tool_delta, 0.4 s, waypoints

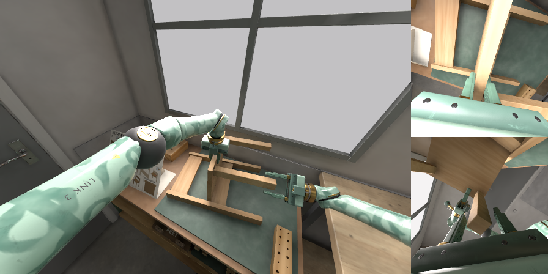R 250 474 332, -96 0 28, -21 67 -71, 62. L 43 465 451, 0 100 2, 96 0 -29, 20. Base. Head 3 36. Camera 736, 0 59 81, 100 0 0

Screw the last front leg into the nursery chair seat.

R499500500499500423500 L500500501500500500480 B500500500
